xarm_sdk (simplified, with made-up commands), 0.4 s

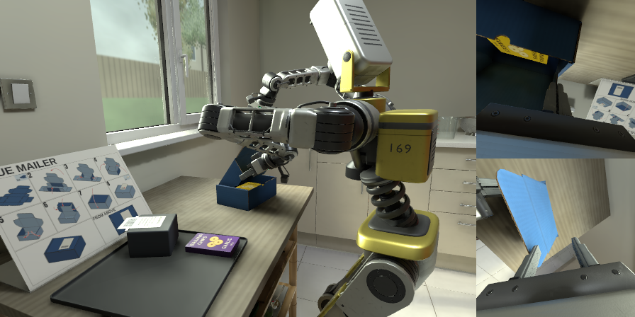R 487 -114 279, 41 1 -91, 91 4 41, 62. L 445 20 128, 83 6 -55, -9 100 -3, 2. Base. Camera -179 835 403, 61 -77 -20, -79 -62 -3
right.set_servo_cartesian([487.0, -114.4, 278.6, 156.0, 0.2, 92.5])
right.set_gripper_position(477)
left.set_servo_cartesian([445.1, 20.2, 127.7, -176.8, 56.7, -172.4])
left.set_gripper_position(14)
base.move(0.0, 0.0, 0.0)

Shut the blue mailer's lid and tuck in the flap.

right.set_servo_cartesian([486.9, -112.3, 278.1, 156.1, 0.0, 92.7])
right.set_gripper_position(500)
left.set_servo_cartesian([444.7, 20.5, 126.1, -176.9, 55.9, -172.3])
left.set_gripper_position(0)
base.move(0.1, 0.0, 0.0)
